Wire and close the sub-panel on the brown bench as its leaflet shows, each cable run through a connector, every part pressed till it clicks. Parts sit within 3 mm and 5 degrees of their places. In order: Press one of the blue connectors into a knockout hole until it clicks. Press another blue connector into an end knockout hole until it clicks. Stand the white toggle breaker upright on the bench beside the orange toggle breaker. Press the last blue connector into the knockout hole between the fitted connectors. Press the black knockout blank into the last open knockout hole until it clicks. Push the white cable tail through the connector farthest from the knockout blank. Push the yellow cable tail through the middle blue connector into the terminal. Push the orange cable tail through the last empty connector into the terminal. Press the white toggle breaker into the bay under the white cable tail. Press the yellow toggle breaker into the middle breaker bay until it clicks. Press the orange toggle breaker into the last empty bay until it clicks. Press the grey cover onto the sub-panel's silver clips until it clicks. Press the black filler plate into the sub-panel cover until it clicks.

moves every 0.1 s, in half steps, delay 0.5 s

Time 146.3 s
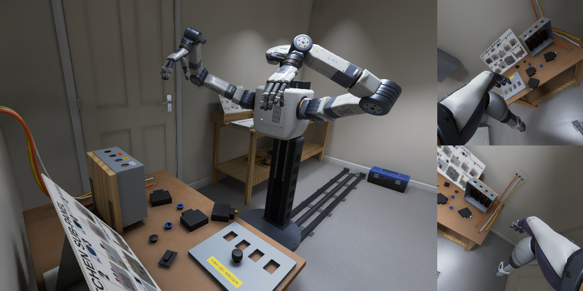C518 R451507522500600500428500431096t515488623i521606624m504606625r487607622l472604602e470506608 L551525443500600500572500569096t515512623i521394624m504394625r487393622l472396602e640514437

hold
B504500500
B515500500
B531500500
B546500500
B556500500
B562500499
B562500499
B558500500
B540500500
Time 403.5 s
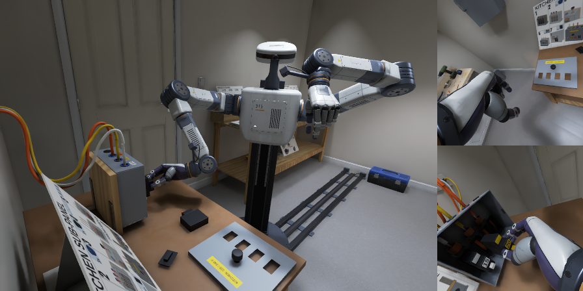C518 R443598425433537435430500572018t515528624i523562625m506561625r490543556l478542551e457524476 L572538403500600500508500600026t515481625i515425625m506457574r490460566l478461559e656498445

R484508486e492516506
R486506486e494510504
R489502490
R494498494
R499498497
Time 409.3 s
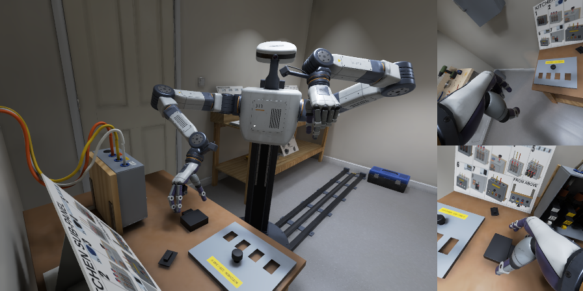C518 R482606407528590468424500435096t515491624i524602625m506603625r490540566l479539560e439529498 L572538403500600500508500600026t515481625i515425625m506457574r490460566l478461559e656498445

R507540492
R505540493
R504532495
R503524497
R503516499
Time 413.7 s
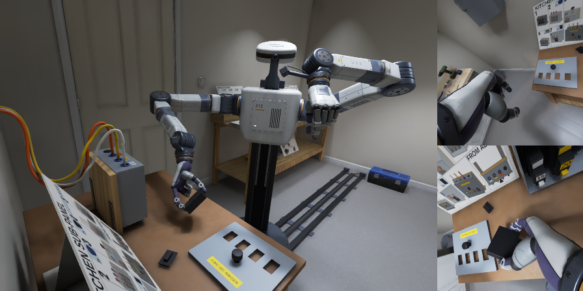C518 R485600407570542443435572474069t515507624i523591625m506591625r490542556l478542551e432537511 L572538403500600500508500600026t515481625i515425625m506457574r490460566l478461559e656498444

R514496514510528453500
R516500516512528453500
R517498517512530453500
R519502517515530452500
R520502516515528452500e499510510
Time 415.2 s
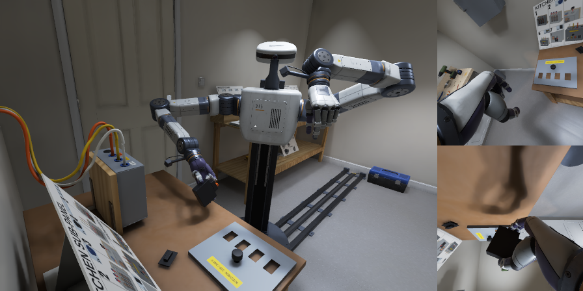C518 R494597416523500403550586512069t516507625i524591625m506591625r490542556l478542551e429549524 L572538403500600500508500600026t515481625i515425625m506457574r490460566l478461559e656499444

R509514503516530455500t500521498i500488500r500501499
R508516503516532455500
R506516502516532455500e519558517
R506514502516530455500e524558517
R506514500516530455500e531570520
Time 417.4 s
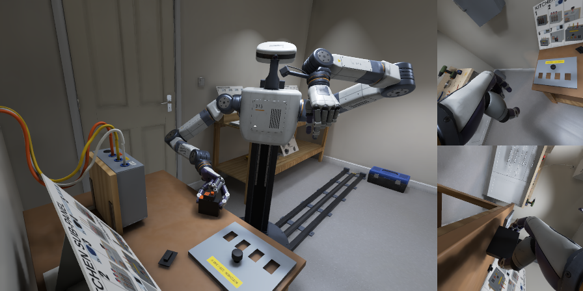C518 R497612418475542413596500472070t515506624i524591625m506591625r490543555l478542551e445591536 L572538403500600500508500600026t515481625i515425625m506457574r490460566l478461559e656499444

Rt500495500r500498507l501498505
Ri500499500r500499503l500500503
Ri500504498r500500502l500500503
R500498500i500506498r500500502l500500502
R501488503i500506497r500499503
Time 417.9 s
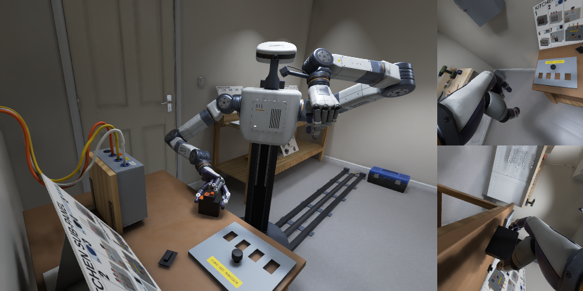C518 R497611418475542413596500472092t515494625i524601626m507601625r490542559l478541554e445591536 L572538403500600500508500600026t515481625i515425625m506457574r490460566l478461559e656499444

R501474504i500505498r500499503l501500501
R502458507i500504498r500500502l501500501
R503450510e485480495
R504456508l500499501
R502468505
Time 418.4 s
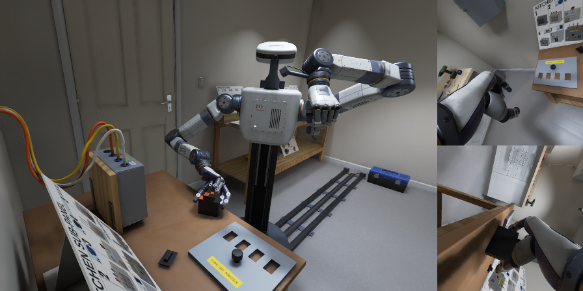C518 R497611418475542413596500472090t515494625i524598627m507600625r490541563l478540558e445591536 L572538403500600500508500600026t515481625i515425625m506457574r490460566l478461559e656499444

R501484503
hold
hold
R498492499506488502500t500505500i500500499m500494500
R496484499511478506500t500511500i500494499m500488500
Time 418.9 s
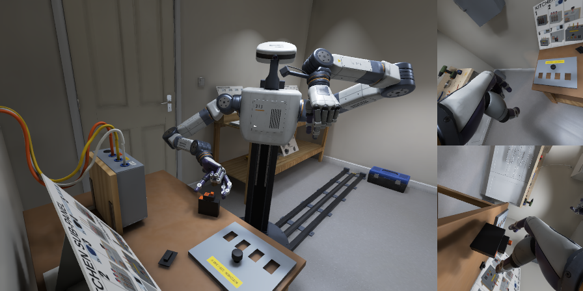C518 R498601420475542413596500472090t515494625i523598627m507600625r490540566l478539559e443588535 L572538403500600500508500600026t515481625i515425625m506457574r490460566l478461559e656499444

R491476497516468510500m500488500
R491476495519462511500t500509499m500488500
R489472494521458512500t500509500i501494499m500488500
R491472495524454511500t500510500i501490500m500495500
R494474494524452511500t500509500i500490500m500495500
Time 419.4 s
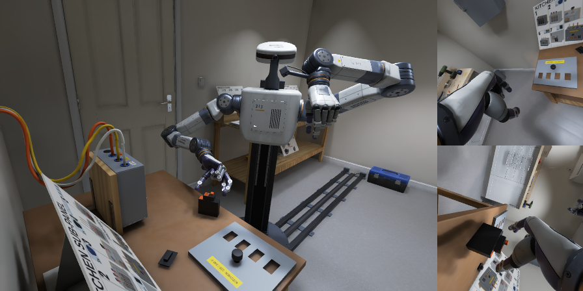C518 R498598420480544413598503479080t515499625i523595627m507594625r490540566l478539559e438581533 L572538403500600500508500600026t515481625i515425625m506457574r490460566l478461559e656499444

R496476494526448511500t500502500i500491500m500497500
R496482492525448513500t500502500i500496500
R496488492525450513500t500503500m500498500
R497496490525450513500t501515498i499494499m500493498r500500498l501500498
R495502490524452515500t500505499i500496499m500497499r500501500l501500500
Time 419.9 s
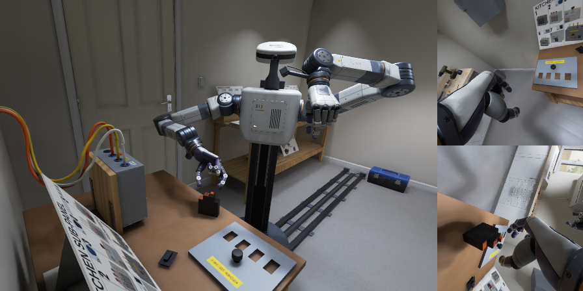C518 R497593419506559420598513517052t515514625i524583626m507580625r490540566l478539559e433566523 L572538403500600500508500600026t515481625i515425625m506457574r490460566l478461559e656499444

R495510490526452516500t499497500i500499500m500502500r500500501
R497516490526452516500m500504501
R500524489526452516500i500502500
R500532489526450516500i500501500
R500538489526452516500e560468420
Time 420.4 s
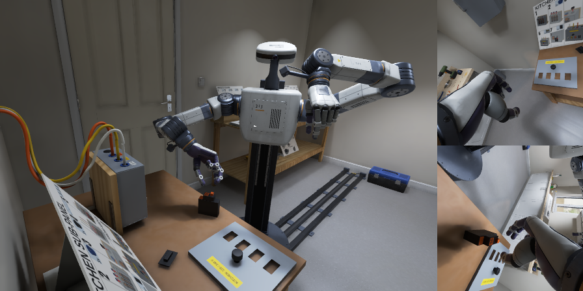C518 R496591418530576442579515560034t516524624i523574625m507572624r490540565l479539558e440565503 L572538403500600500508500600026t515481625i515425625m506457574r490460566l478461559e656499444

R501542490524456515500e558456425
R498538493517466512500e547466445
R499528497508482507500e527486471
R498518499503496503500e510496491
Re501494496
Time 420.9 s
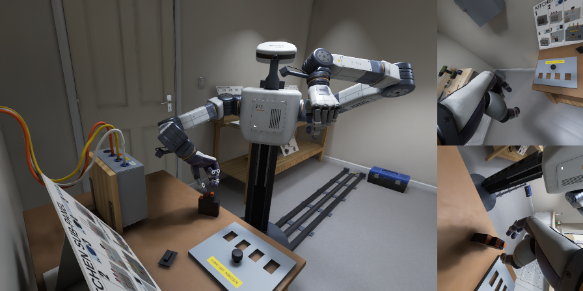C518 R496597417538589475544506589044t515517624i524577625m507576625r490540566l479539559e453560482 L572538403500600500508500600026t515481625i515425625m506457574r490460566l478461559e656499444

R500502500
hold
hold
Rt500505500i500495500m500495500
hold
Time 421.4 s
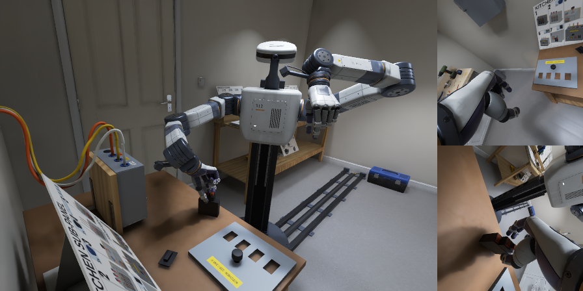C518 R496604417536593489530500595044t515517624i524577625m507576625r490540566l479539559e459555475 L572538403500600500508500600026t515481625i515425625m506457574r490460566l478461559e656499444

Rt500505500i500495500m500495500
Rt500505500i500495500m500495500
Ri500495500m500496500
Rt500504500i500495500m500495500
Rt500504500i500495500m500495500
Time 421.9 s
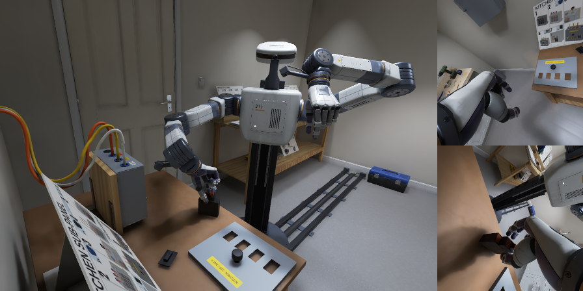C518 R496603417536593488530500595037t515520624i524573625m507572625r490540566l479539559e459555475 L572538403500600500508500600026t515481625i515425625m506457574r490460566l478461559e656499444

Rt500505500i500495500m500495500
Rt500505500i500495500m500495500
Rt500502500i500499500m500499500
Rt501511497i499495498m500496498r500500498l500500499
Rt502520493i498491497m499492496r500500497l500500497
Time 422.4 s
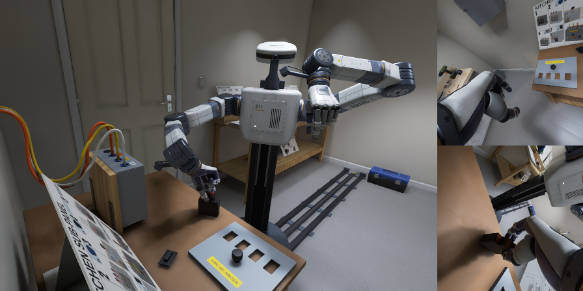C518 R496603417536593488530500595024t515526625i524565625m506565625r490540566l479539559e459555475 L572538403500600500508500600026t515481625i515425625m506457574r490460566l478461559e656499444

Rt502525491i498488496m499489495r500500497
Rt502523492r500500497l501500497
Rt502523492i498487496m499488495r500500497
Rr500500497l501501498
Rr500500497l500501498
hold
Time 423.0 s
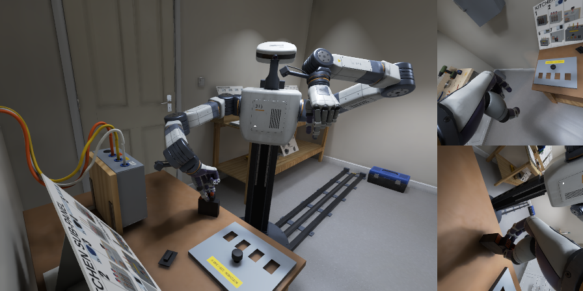C518 R496603417536593488530500595019t515529624i523563625m506563625r490540564l479539557e459555475 L572538403500600500508500600026t515481625i515425625m506457574r490460566l478461559e656499444

R497486501499498502500r500501497l500500498
R490464505498496506500e491472501
R470456513496490518500e480444508
R444466527492482533500r500501499l500501499e469422516
R426480535489478543500e463416525 Le500504500
R421486538490474547500e468418529
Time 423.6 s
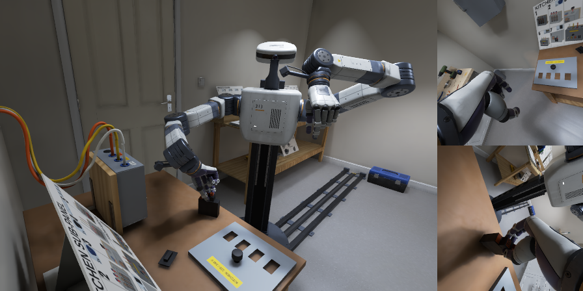C518 R496603417536593489530500595018t515529624i523563626m505563625r490540559l479540553e459554475 L572538403500600500508500600026t515481625i515425625m506457574r490460566l478461559e656499444

R430490535490474545500t501524492r499501499l500501499e478426526
R442494531490474547500e483444524
R455494524490476547500e487470519
R468498518490476547500
R481498512489476549500
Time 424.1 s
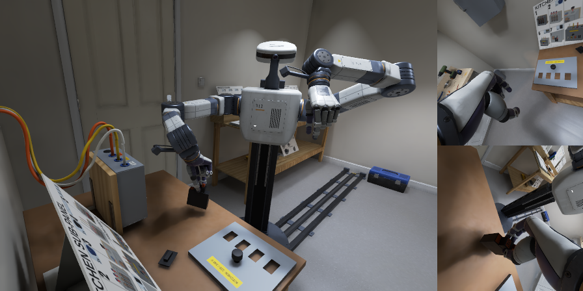C518 R483596422514598486516512598018t515529624i523563626m505563625r490541557l478541552e452537480 L572538403500600500508500600026t515481625i515425625m506457574r490460566l478461559e656499444

R493500508487476548500
R495502509488476547500
R487504512490476547500
R475508517490476547500
R465510521487476548500
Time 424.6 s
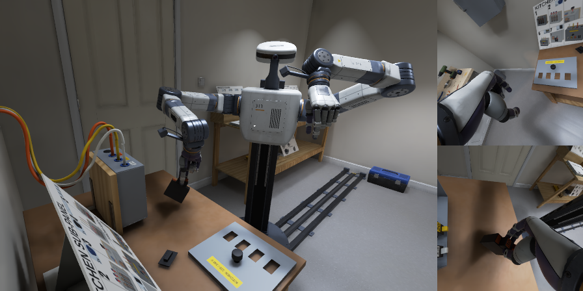C518 R469595428478595476487521597018t514529624i523563626m505563625r490542556l478542551e449528483 L572538403500600500508500600026t515481625i515425625m506457574r490460566l478461559e656499444

R448512528487476548500
R435514532488476547500
R424518535488476547500
R417518536488478547500e479506522
R418514522490482539500e485504518
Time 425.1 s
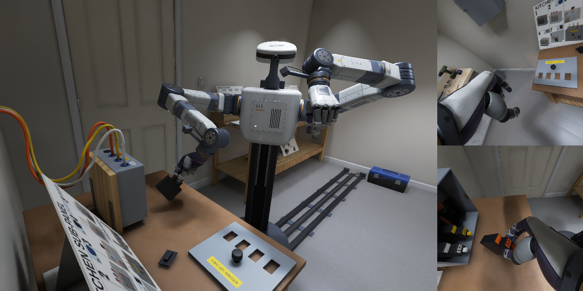C518 R464596431449576459457519588018t514529624i523563626m505563625r490542556l478542551e451526482 L572538403500600500508500600026t515481625i515425625m506457574r490460566l478461559e656499444

R423506500494486530500
R442500484496492518500
R461498480
R480498484
hold
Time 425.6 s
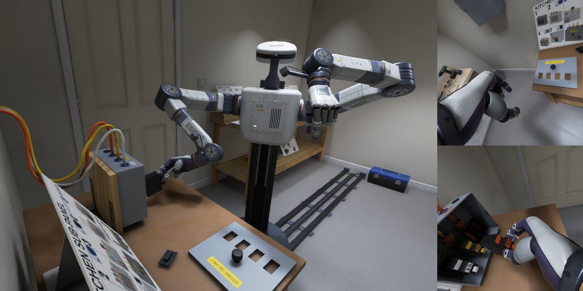C518 R446598438435546440434505575018t514529624i523563626m505563625r490542556l478542551e446527487 L572538403500600500508500600026t515481625i515425625m506457574r490460566l478461559e656499444

R499498497499500502500
hold
hold
R492500493498502499500
R483498483
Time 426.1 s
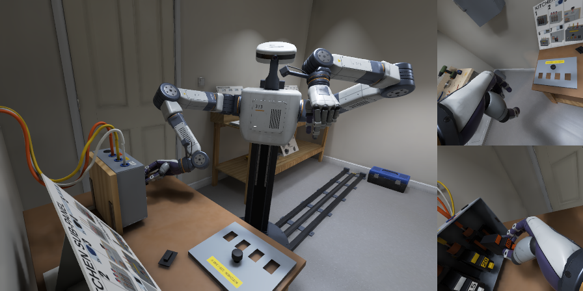C518 R434599435433537435430500572018t514529624i523563626m505563625r490542556l478542551e445527488 L572538403500600500508500600026t515481625i515425625m506457574r490460566l478461559e656499444

R473498475498504499500
R471498473
R475504476
R481508481
R484510486
